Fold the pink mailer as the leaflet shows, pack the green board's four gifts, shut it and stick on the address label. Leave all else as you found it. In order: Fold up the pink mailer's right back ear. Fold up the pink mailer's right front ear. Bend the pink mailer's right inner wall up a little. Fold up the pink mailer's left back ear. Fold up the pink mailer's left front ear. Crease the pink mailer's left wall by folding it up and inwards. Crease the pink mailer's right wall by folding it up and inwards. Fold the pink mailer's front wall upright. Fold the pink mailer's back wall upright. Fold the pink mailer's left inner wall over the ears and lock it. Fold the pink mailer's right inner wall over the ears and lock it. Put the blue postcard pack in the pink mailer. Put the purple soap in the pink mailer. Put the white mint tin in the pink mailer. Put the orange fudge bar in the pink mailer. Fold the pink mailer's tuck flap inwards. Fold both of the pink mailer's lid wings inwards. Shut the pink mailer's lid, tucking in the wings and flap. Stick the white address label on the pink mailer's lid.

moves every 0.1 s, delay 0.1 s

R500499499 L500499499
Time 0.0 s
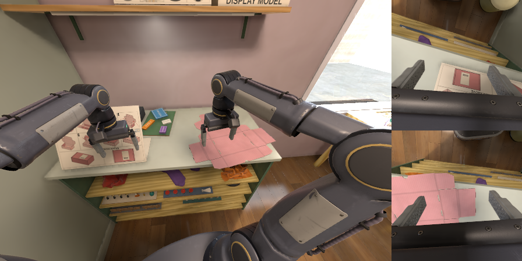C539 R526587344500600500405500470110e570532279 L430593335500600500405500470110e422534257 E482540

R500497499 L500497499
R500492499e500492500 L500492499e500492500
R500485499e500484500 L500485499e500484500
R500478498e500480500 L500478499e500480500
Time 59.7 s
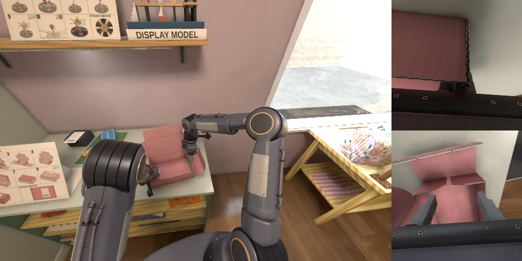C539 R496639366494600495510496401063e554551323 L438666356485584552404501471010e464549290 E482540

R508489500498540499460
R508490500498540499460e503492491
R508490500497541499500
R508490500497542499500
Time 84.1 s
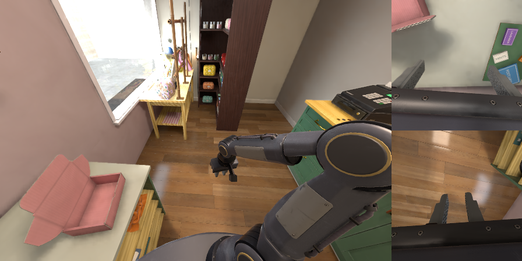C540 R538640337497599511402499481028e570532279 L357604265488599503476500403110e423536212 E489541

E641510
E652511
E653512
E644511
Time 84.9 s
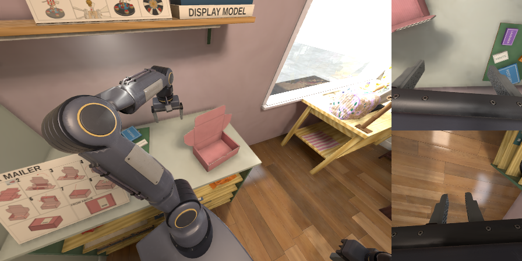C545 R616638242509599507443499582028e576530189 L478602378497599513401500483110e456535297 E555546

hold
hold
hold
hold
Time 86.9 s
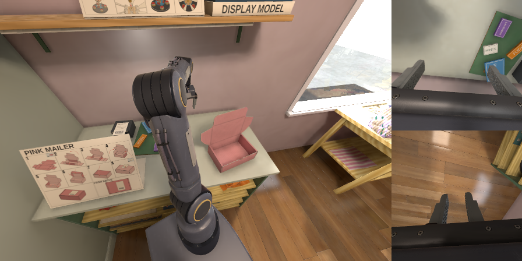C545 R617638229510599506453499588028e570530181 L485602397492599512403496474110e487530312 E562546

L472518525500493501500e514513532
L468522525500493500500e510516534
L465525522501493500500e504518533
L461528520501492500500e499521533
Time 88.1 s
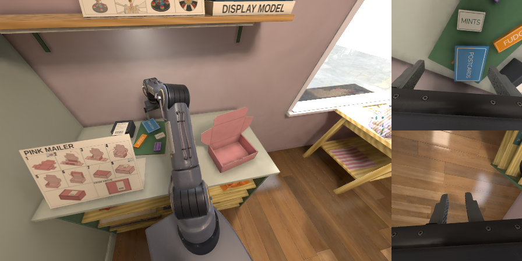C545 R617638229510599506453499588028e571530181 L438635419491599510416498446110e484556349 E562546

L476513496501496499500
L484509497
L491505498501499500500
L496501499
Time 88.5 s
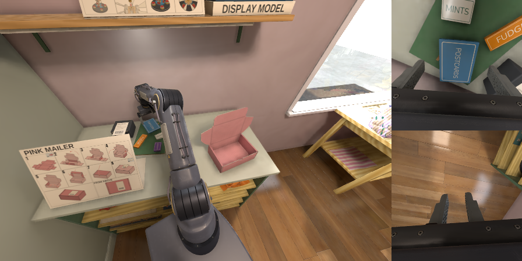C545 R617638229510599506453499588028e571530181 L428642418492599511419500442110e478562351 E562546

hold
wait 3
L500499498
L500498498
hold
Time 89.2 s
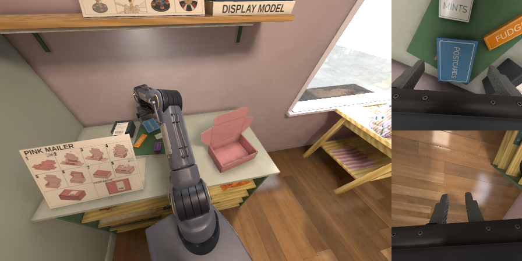C545 R617638229510599506453499588028e571530181 L427643418492599511419500441110e478562352 E562546

hold
hold
L490521513
L482543525500500500497
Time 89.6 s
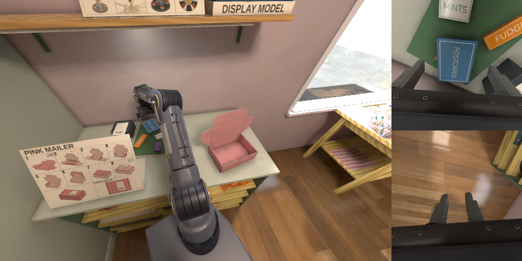C545 R617638229510599506453499588028e570530181 L426643419492599512419500441110e478562352 E562546

L484549521
L491538511
L496523504
L499509501501500500497
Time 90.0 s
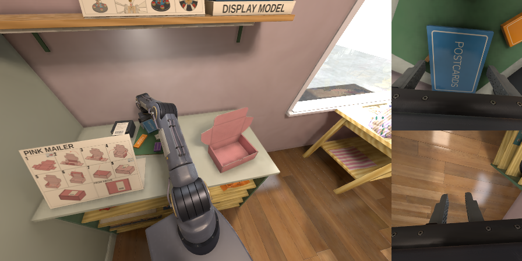C545 R617638229510599506453499588028e571530181 L421662426492599511419500441107e471581359 E562546

hold
L500500499500500500497
hold
L499499499500500500497
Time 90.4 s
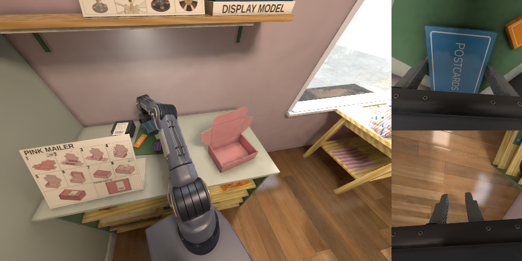C545 R617638229510599506453499588028e571530181 L421663427492599511419500441101e470583360 E562546

hold
L500499498500500500497
hold
L500499499
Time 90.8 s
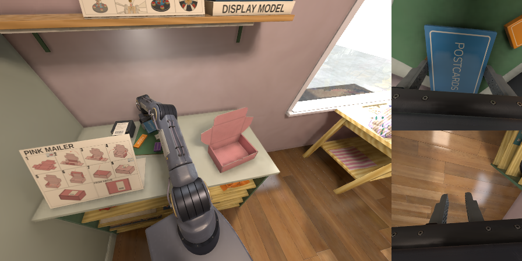C545 R617638229510599506453499588028e571530181 L421663427492599511419500441096e470583360 E562546

hold
hold
L500488499
L502477497
L512471485500501500500
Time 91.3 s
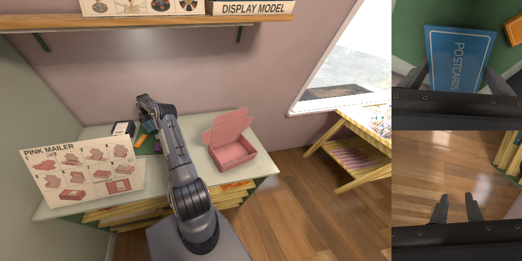C545 R617638229510599506453499588028e571530181 L421660427492599511419500441096e470582359 E562546

L523471471500503500500
L531473462500507500500
L535479457500511500500
L537487454500516500500
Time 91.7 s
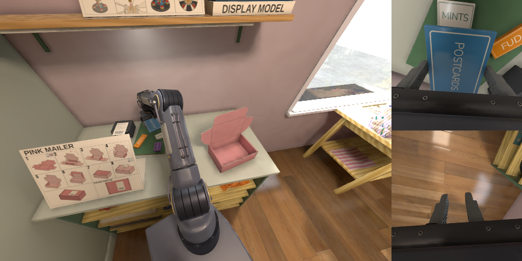C545 R617638229510599506453499588028e570530181 L431649414492599512415500448096e478562352 E562546

L542490450500521499500
L544492448499523499500
L543494448499523500500
L544494447499524500500
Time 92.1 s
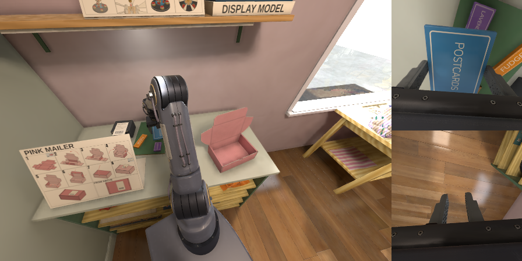C545 R617638229510599506453499588028e571530181 L449645393497599514403500477096e485542334 E562546

L543494448499524500500
L543494447499524499500
L542493448499523499500
L543493447500523500500
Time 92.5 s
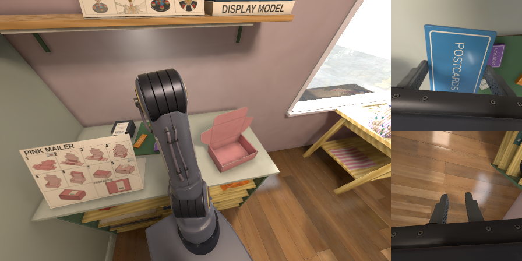C545 R617638229510599506453499588028e571530181 L469642370502599514401500513096e486530312 E562546

L543494448500523500500
L543494452499523500500
L545494457499522500500
L546495466499520499500e495502469
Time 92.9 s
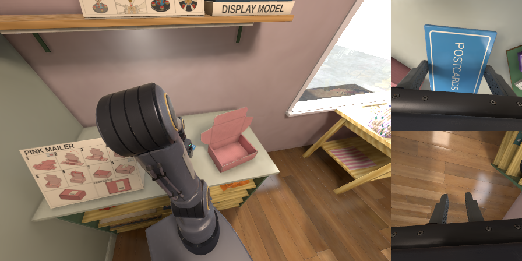C545 R617638229510599506453499588028e570530182 L488640348506599513412499547096e483526288 E562546

L547496475499520499500
L550496486499518500500
L552497497499517500500
L553497508499515499500
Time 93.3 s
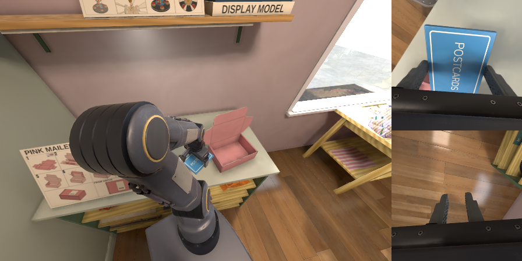C545 R617638229510599506453499588028e570530182 L509638339509599511429499570096e480527279 E562546

L555498518499514499500
L557498526499512499500
L558499532500511499500
L558499534500511499500
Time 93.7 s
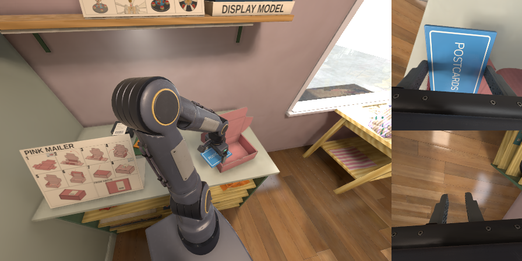C545 R617638229510599506453499588028e570530181 L533637348511599508445500584096e482528299 E562546

L555501533500511499500
L545509527500509499500
L533519521500506499500
L519531514500503499500
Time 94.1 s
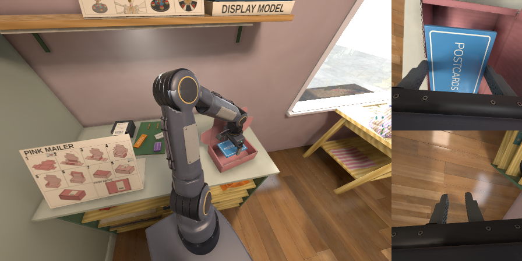C545 R617638229510599506453499588028e570530181 L555640360512599505459500591096e491535324 E562546

L506540507
L499543503
L498541501501500500500e513519524
L499531501
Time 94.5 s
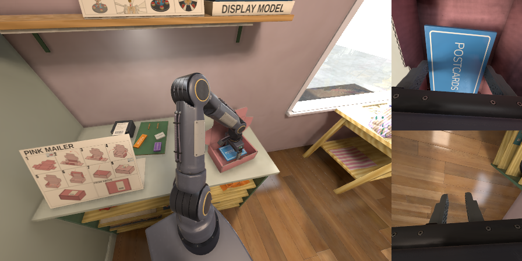C545 R617638229510599506453499588028e570530181 L558658364513599505460500592096e500543337 E562546

L499521500500500500510
L499510499
L499502499
hold
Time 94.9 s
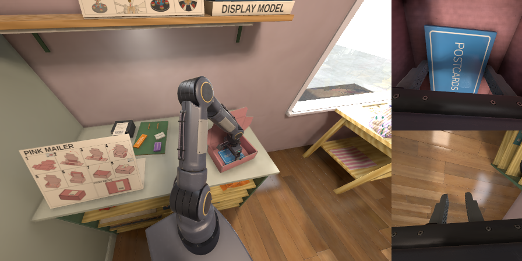C545 R617638229510599506453499588028e570530181 L558666364513599505460500592100e503548343 E562546

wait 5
L499500499
hold
hold
L499499500
hold
hold
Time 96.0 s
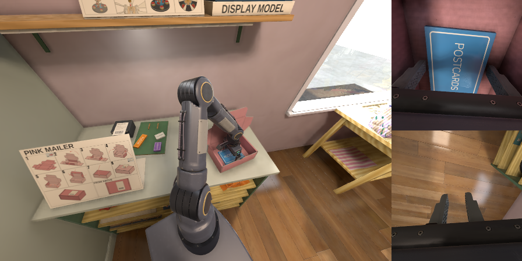C545 R617638229510599506453499588028e570530181 L558666364513599505460500592106e503548343 E562546

L500471498
L499443495
L490441489500497500500
L479453484499493501460
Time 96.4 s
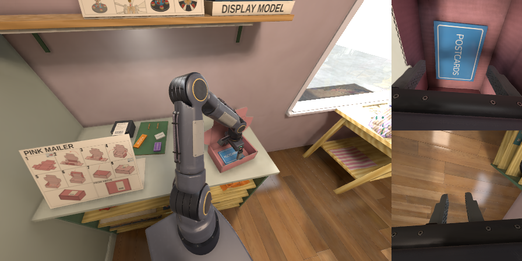C545 R617638229510599506453499588028e570530181 L558654363513599506460500592106e498542336 E562546

L463472478498488502460
L449486472497484503460
L442494468497482503465
L438496467497481503500
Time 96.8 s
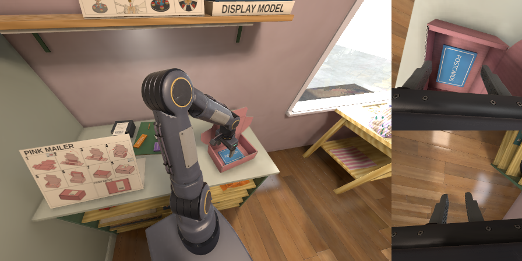C545 R617638229510599506453499588028e570530181 L540640353509600505442501582078e488532317 E562546

L438497471497481503500
L438498476496481503500
L439500485497482503500
L441501494498482503500
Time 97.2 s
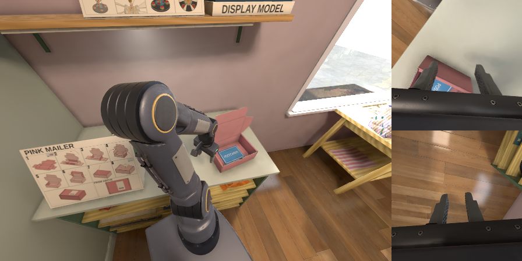C545 R617638229510599506453499588028e570530182 L513639342504600502422502562064e482527293 E562546

L443503504498482503500
L442504512498482502500
L444506522499483501500
L444507530499484501500
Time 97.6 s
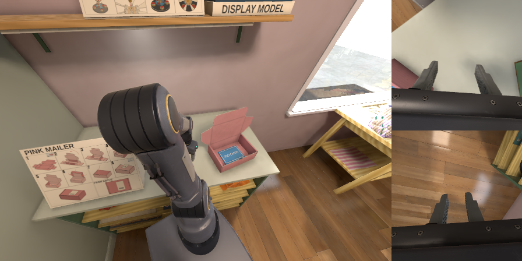C545 R617638229510599506453499588028e570530182 L488640345502600500408501538064e484526288 E562546

L445508537499484502500
L445509541500484502500
L444509543500484501500
L443509543500483501500
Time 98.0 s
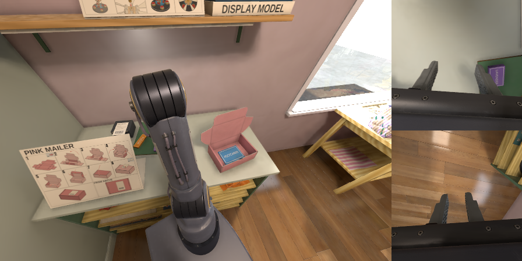C545 R617638229510599506453499588028e570530181 L465644361501600500401501515064e485529307 E562546

L445509542501484501500e490525551
L449508539501485501500
L467505524500491501500
L489502508500497501500
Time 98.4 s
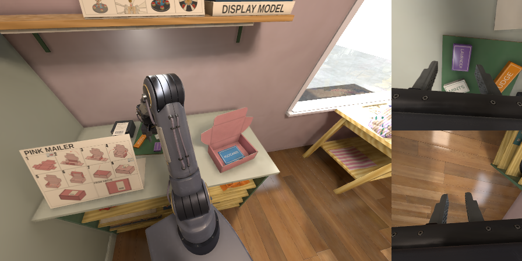C545 R617638229510599506453499588028e571530181 L444647378501600499400501492064e482539329 E562546

hold
hold
L499519499501501500497
L499538498501501500496
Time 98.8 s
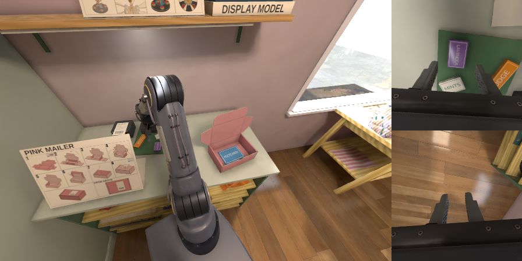C545 R617638229510599506453499588028e571530181 L442648379500600500400500491064e482541332 E562546

L499540497500501500500
L499530498
L499517499
L500508499500500500497
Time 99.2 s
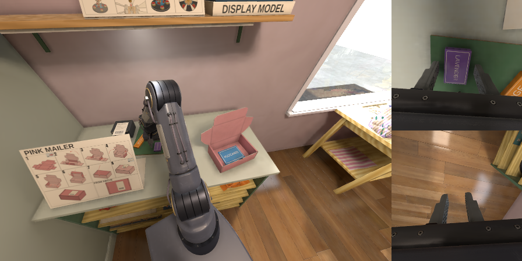C545 R617638229510599506453499588028e571530181 L442664378500600500400500492060e479547339 E562546

hold
L500499499500500500497
hold
L500499499500500500497
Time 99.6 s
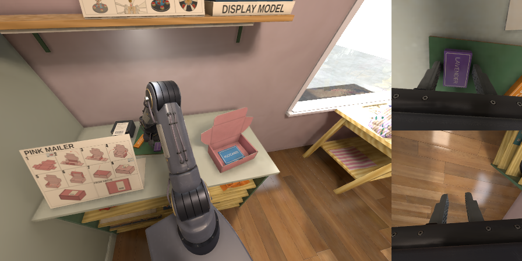C545 R617638229510599506453499588028e571530181 L442665378500600500400500492054e478549340 E562546

hold
L500499499501500500497
hold
L500499499500500500497
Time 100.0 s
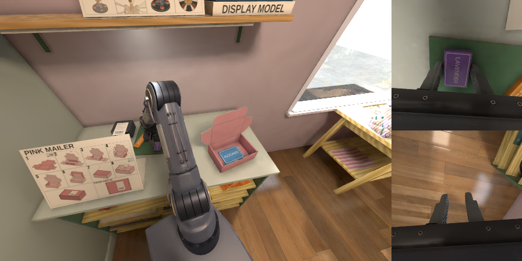C545 R617638229510599506453499588028e571530181 L442665378500600500400500492048e478549340 E562546

hold
L500500499500500500497
hold
L500500499500500500497
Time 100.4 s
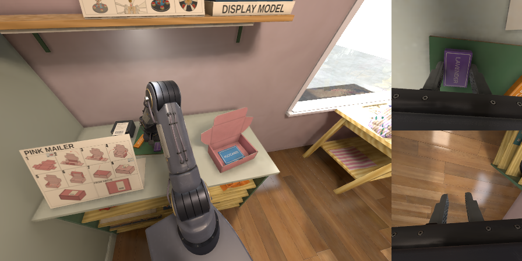C545 R617638229510599506453499588028e571530181 L442665378500600500400500492042e478549340 E562546

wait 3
L500489498
L502477497
L512469489
L524467479
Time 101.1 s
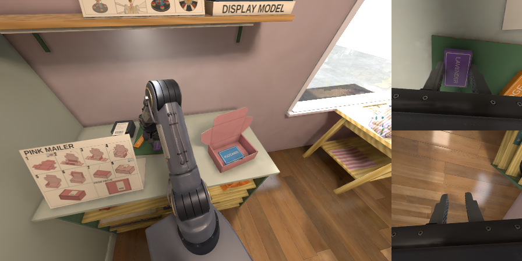C545 R617638229510599506453499588028e571530181 L443661378500600500400500492042e480546337 E562546

L534471472
L540476467
L546482463
L549487461
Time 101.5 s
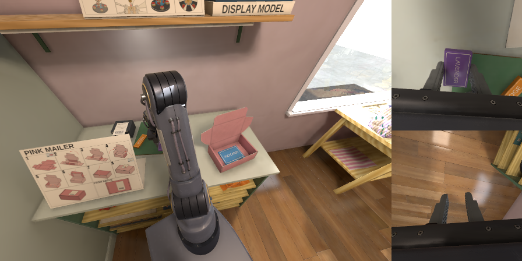C545 R617638229510599506453499588028e571530181 L457648367500600500400500492042e485533320 E562546

L552488460
L551489461
L552490465
L552491471e499497466
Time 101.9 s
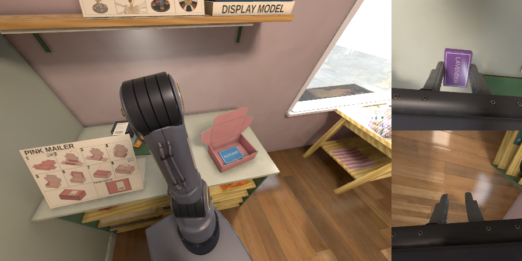C545 R617638229510599506453499588028e571530181 L479643350500600500400500492042e484527297 E562546

L553492479
L554494487
L556496496
L557497503
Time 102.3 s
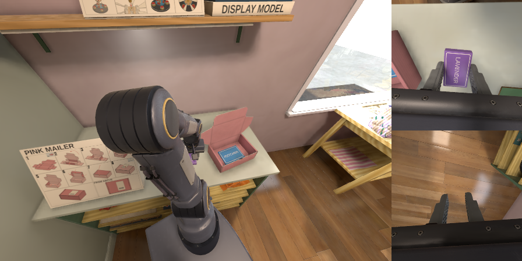C545 R617638229510599506453499588028e570530182 L502640340499600501400499492042e483526288 E562546

L557499512
L559501519
L560502525
L561502528
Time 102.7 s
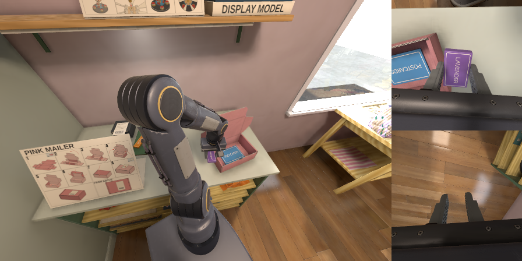C545 R617638229510599506453499588028e570530181 L526639345499600500400499492042e484528305 E562546

L560503528
L558503527
L556505527
L549509524
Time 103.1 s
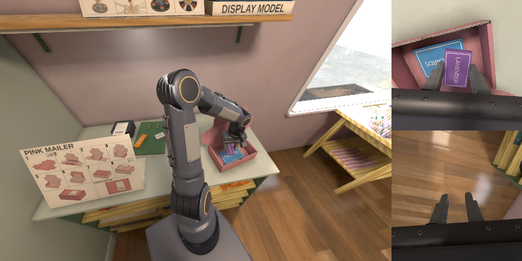C545 R617638229510599506453499588028e570530181 L553641357500600500400500492042e494538330 E562546

L534520518e526525530
L519531512e520524525
L506537507e515520519
L500537504e512517515
